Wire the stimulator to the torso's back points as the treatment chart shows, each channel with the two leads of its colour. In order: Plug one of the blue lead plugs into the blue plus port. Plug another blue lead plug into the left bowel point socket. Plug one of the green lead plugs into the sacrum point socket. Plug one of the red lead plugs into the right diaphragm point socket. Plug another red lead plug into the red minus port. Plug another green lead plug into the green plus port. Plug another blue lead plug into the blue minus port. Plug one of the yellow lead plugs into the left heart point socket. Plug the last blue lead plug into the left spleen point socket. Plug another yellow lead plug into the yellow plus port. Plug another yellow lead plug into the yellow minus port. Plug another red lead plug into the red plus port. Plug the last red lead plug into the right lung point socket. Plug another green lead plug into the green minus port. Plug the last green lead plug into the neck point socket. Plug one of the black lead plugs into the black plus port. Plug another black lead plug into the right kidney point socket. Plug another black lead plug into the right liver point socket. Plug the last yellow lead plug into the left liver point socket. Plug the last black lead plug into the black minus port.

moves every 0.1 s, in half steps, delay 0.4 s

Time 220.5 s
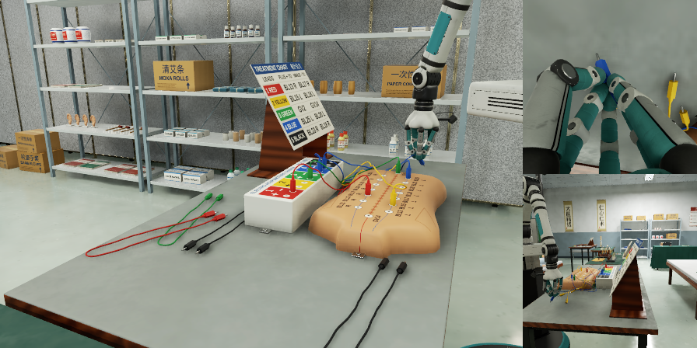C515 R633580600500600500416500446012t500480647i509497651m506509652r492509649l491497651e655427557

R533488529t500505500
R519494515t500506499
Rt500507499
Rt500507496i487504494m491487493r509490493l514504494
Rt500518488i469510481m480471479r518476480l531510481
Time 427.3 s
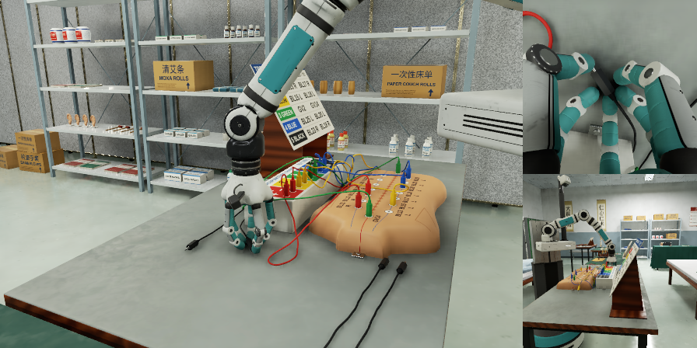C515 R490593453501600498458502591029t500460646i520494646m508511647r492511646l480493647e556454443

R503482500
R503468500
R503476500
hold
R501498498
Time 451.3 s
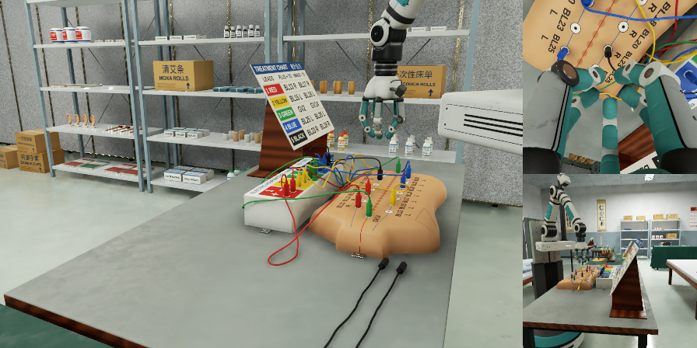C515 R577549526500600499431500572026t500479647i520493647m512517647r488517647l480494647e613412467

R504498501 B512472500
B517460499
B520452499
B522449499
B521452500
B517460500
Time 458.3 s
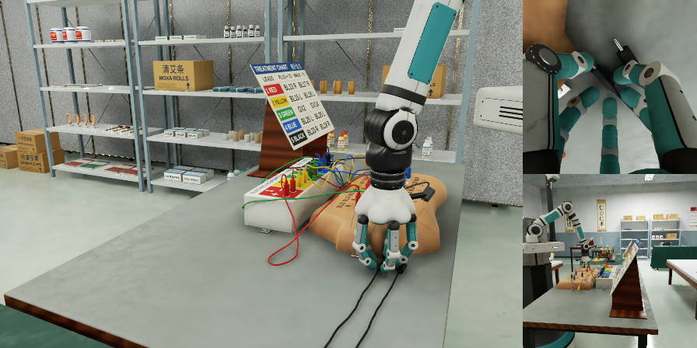C515 R554593427501600502448502415039t500459647i520493647m512517647r488517647l480494647e594437437

Rt500501499
Rm500499500
Rt500502499m496494500r504494500
hold
Rt500501501
Rt500500501
Rt500499502
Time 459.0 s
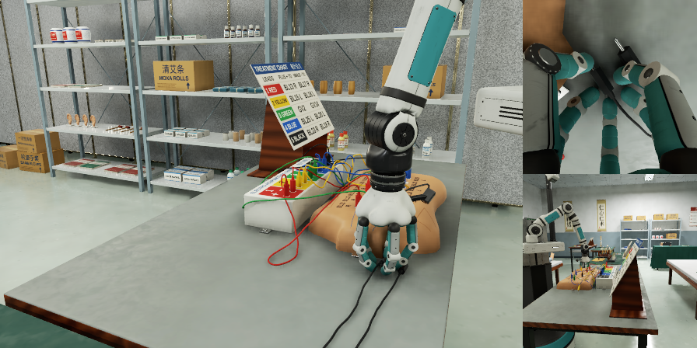C515 R554593427501600502448502415037t500460646i520493647m512516647r488516647l480494647e594437437

Rt500498501
Rt500497501
Rt500497500
Rt500498499
Rt500500498
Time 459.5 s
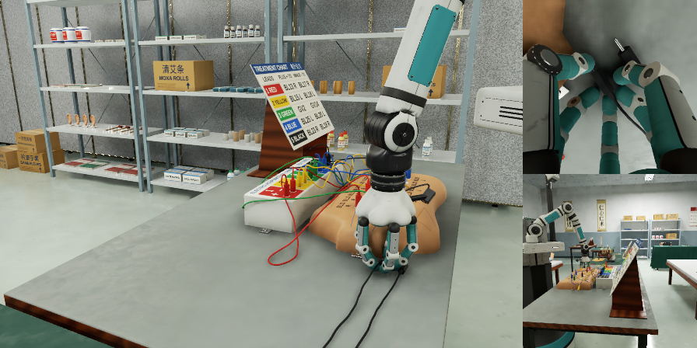C515 R554593427501600502448502415030t500459647i520493647m508511647r492511647l480494647e594437437

Rt500502497
Rt500501500
hold
R502490501
R502474501
R502474501
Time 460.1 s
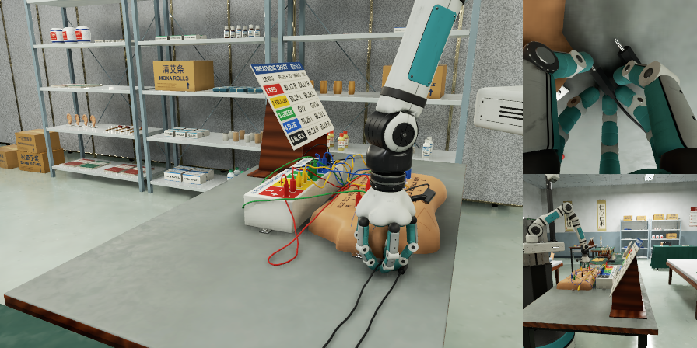C515 R554593427501600502448502415030t500459645i520493647m508511647r492511647l480494647e594437437

R502486501
hold
hold
hold
hold
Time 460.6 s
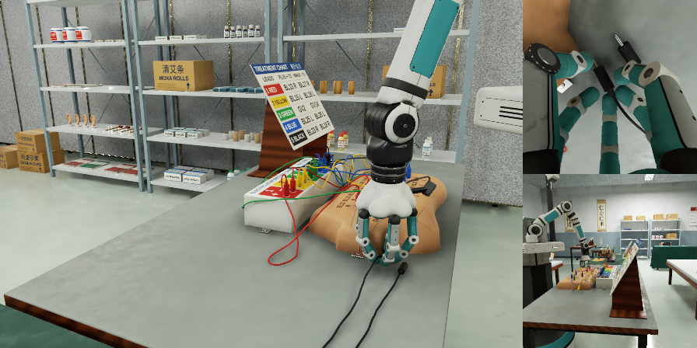C515 R554589427501600502448502415030t500459646i520493647m508511647r491511647l480494647e596435437

hold
Rt500502500i498501500m498498500r502498500l503501500
Rt500505500i495502500m497496500r503496500l505501500
Rm497496500l506502500
R503496500t500505501i495502500m496495500r504495500l506502500
Rt500505500i495502499m495494501r504495501l506502499
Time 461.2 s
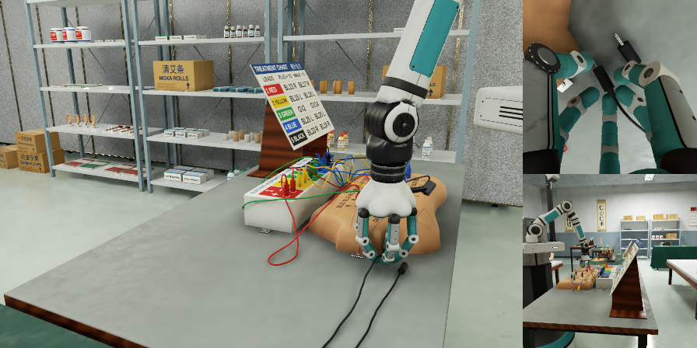C515 R554589427501600502448502415030t500459646i520493647m508511647r492511647l480494647e596435437

R502498501t500505500i495502500m495494501r505494501l506502499
Rt500506500i495502500m495493499r505493499l507502499
Rt500505500i495502500m495493497r506493498
Rt500505500i493503499l508504501
Rt500506500i491504501l509505501
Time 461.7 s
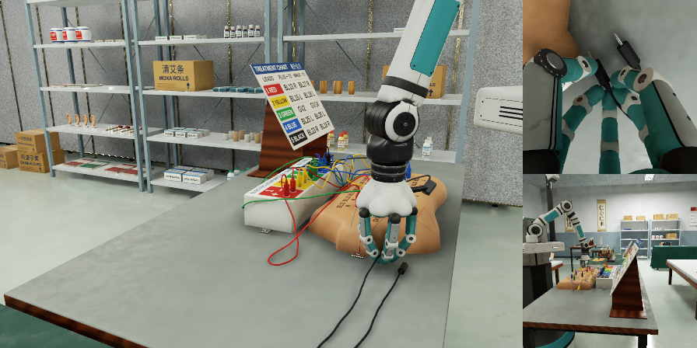C515 R554589427501600502448502415018t500467647i513496647m505507650r494507650l487495647e597434437

Rt500506500i491504500r503497498l510505498
Rt500506500i491505498
Rt500506500i494504496l506504497
Rt500507500m494493496l504503498
Rt500507499m496495498
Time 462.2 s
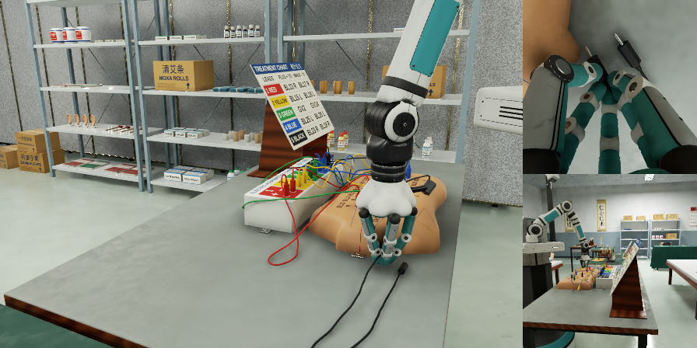C515 R554589427501600502448502415012t500475647i511495652m506506651r495507651l491495652e597434437

Rt500508498
Rt500509498
hold
Rt500508499
Rt500508498
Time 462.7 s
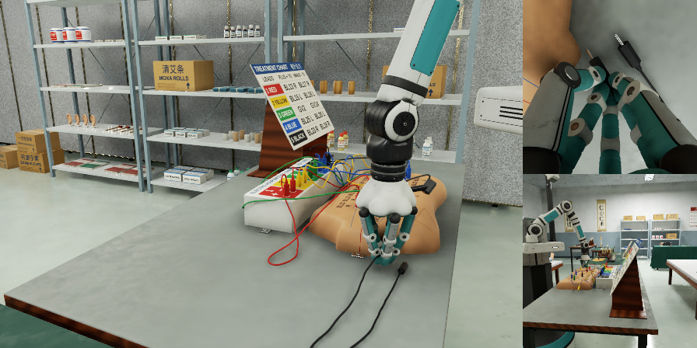C515 R554589427501600502447502415011t500480648i511497651m506509652r494509652l492497651e597434437

Rt500509498
Rt500509498
Rt500509498
Rt500510498
Rt500510498
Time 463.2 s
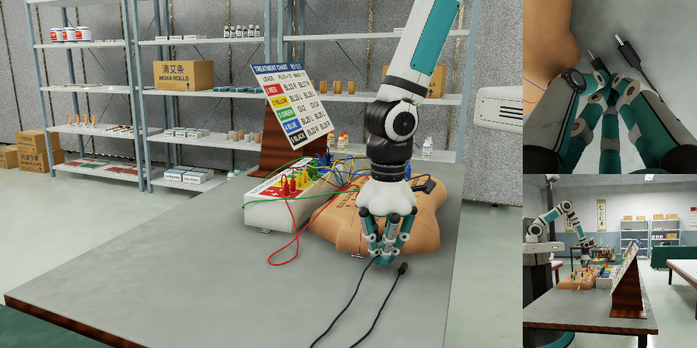C515 R554589427501600502447502415009t500485649i509497650m506510652r494509652l494497650e597434437

Rt500511498
Rt500512497i495500498m495491496r505492496l502500499
Rt500517490i479505490m486478487r515478487l517504490
Rt500528480i463510476m476464472r525464472l534509476
Rt500529479i462511474m475462470r526463470l535509474
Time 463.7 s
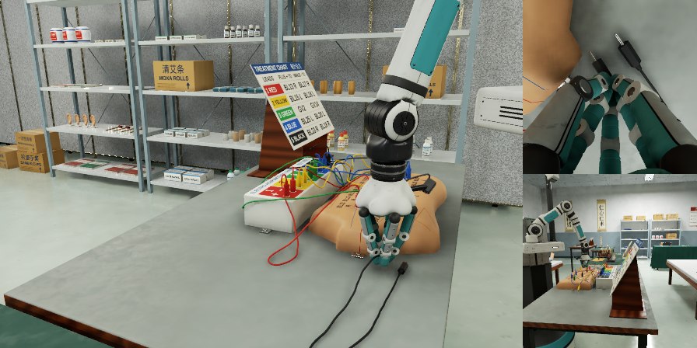C515 R554588427501600502448503415009t500489651i509499650m506511653r493511653l495500649e597434437

Rt500524484i468509479m479469477r522469476l527507481
Rt500519488i474507485m484475483r518475483l521505487
R504500501t500515492i481505490m488481489r514480488l514503492
R504496501t500512494i486504493m491485492r511484491l510502495
R503494503
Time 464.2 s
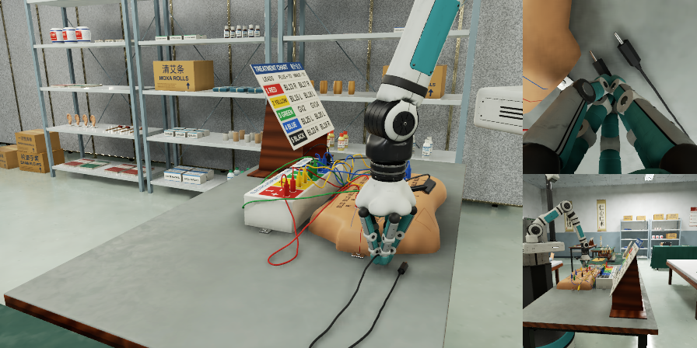C515 R553588427501600502448502415004t500491649i507499651m504509651r494509652l498501648e597434437

R502492501
R502486501i485504493
R502478501
R502468501
R502452501497500500500
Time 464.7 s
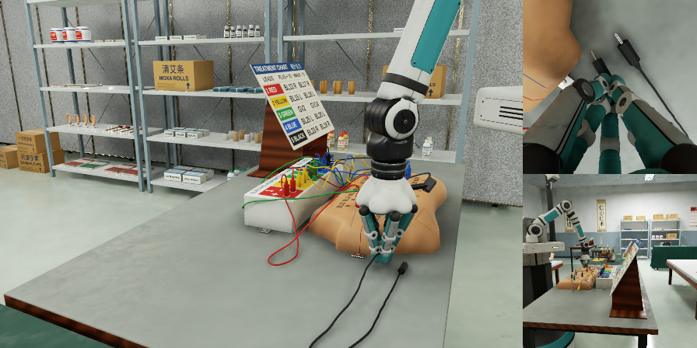C515 R554587427501600502448502415005t500490650i508498651m505509652r493509652l498500648e597433438

R503430500496500502500
R504406501
R505390507500496500500
R508386519500488500500
R513398541500478500500
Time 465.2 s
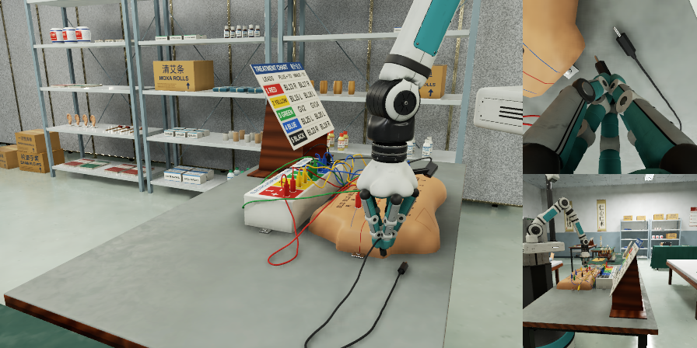C515 R554576427500600500448500415005t500490650i508498651m505508652r493509652l498500648e604425440

R522426575501468498500
R528456602501462498500
R530478615501460498500
R531490618501460498500
R529496619500460500500
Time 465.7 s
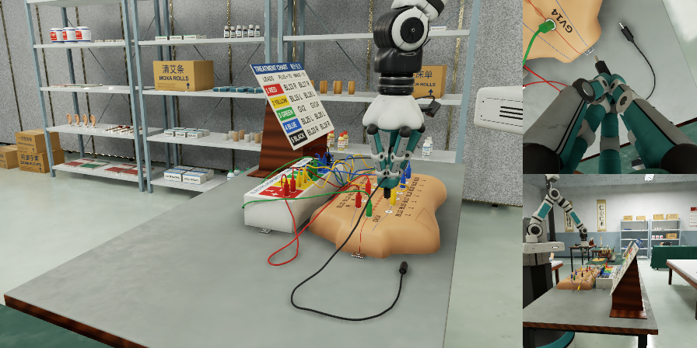C515 R557549436499600500462500408005t500490650i508498651m505508652r493509652l498500648e624410448

R529500619500460500500
R528504621503460500500
R525512621503460500500
R522526616503460500500
R519544600503460500500
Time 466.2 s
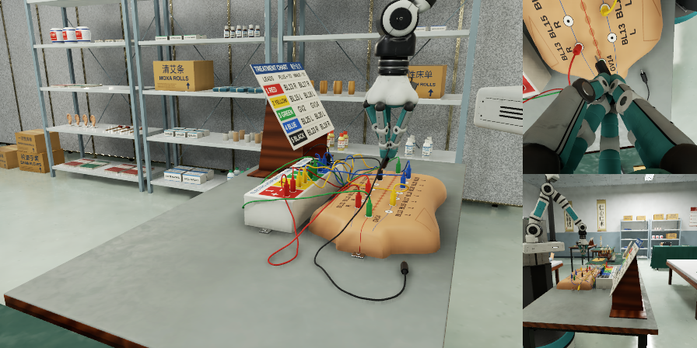C515 R564546468500600499499499400005t500490650i508498651m505509652r493509652l498500648e631407460

R513564567503462500500
R507570536503466500500
R504560514502474501500
R503542503502484501500
hold
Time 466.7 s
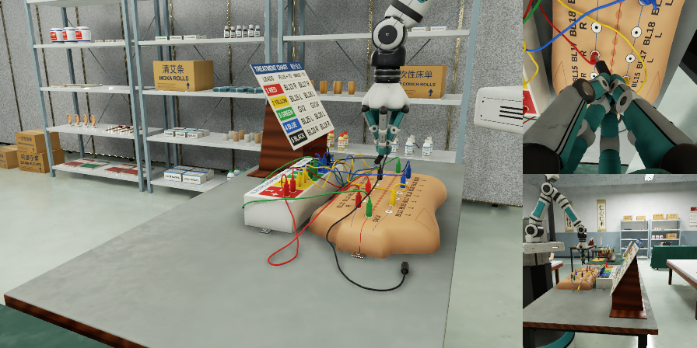C515 R569555496500600499535499406005t500489650i508498651m505509652r493509652l498500648e625411472

R503504497
hold
hold
hold
hold
